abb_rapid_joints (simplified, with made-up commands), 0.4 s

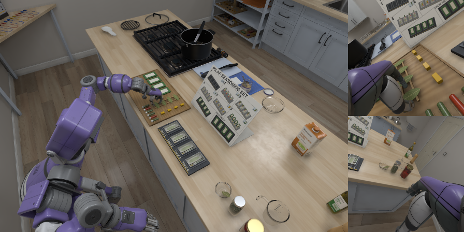R joints 154 72 -76 122 -85 100 -131, 414 -270 1171, 0 0 -100, 100 0 0, 96, tips 15 -12 123, 21 106 124, 4 106 125, -13 107 122. L joints 126 104 -91 113 66 -65 44, 418 524 947, 0 0 -100, -87 -50 0, 19, tips 15 -23 124, 15 -71 125, 6 -44 75, -10 -40 66. Torso joints 365. Base. Camera 539 -464 1953, 0 66 -75, 100 0 0
T_ROB_R: MoveAbsJ [154.5,72.4,-75.9,121.5,-85.4,99.7,-130.6], v10, fine, tool0;
T_ROB_R: g_MoveTo 96.0;
T_ROB_R: Set_thumb [14.9,-12.0,123.1];
T_ROB_R: Set_index [21.1,105.6,124.2];
T_ROB_R: Set_middle [3.9,106.3,125.3];
T_ROB_R: Set_ring [-12.5,106.7,121.6];
T_ROB_L: MoveAbsJ [125.9,103.8,-91.2,112.9,65.9,-65.4,43.6], v10, fine, tool0;
T_ROB_L: g_MoveTo 19.5;
T_ROB_L: Set_thumb [14.7,-22.6,124.0];
T_ROB_L: Set_index [15.1,-70.6,125.3];
T_ROB_L: Set_middle [6.1,-43.5,74.6];
T_ROB_L: Set_ring [-10.0,-40.3,66.2];
Set_torso [365.4];
Set_base [0.0,0.0,0.0];

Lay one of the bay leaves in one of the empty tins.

T_ROB_L: MoveAbsJ [124.6,103.9,-92.7,112.9,64.5,-63.0,44.8], v40, fine, tool0;
T_ROB_L: g_MoveTo 12.8;
T_ROB_L: Set_thumb [14.7,-26.6,124.0];
T_ROB_L: Set_index [15.1,-65.5,125.3];
T_ROB_L: Set_middle [6.0,-43.5,74.3];
T_ROB_L: Set_ring [-10.3,-40.3,66.4];
Set_base [-0.1,0.0,0.0];
